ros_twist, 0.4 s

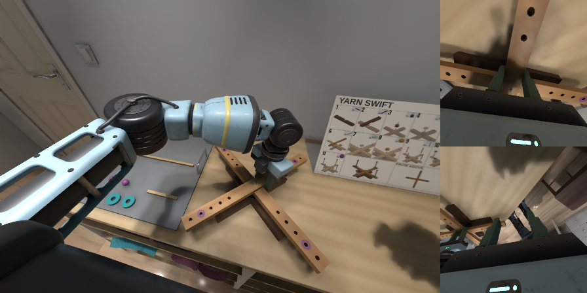R 390 -393 229, -22 24 -94, -72 -70 -1, 56. L 503 -50 79, -2 2 -100, -72 -70 0, 36. Base. Head 14 43. Camera 197 20 490, 71 17 -68, 24 -97 0

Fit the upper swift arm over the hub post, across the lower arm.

right_twist: {linear: {x: 0.000, y: 0.000, z: 0.000}, angular: {x: 0.00, y: 0.00, z: 0.00}}
right_gripper: {position: 0.056}
left_twist: {linear: {x: 0.000, y: 0.000, z: -0.009}, angular: {x: 0.00, y: 0.00, z: 0.00}}
left_gripper: {position: 0.026}
cmd_vel: {linear: {x: 0.000, y: 0.000}, angular: {z: 0.000}}
head: {pan: 0.00, tilt: 0.00}
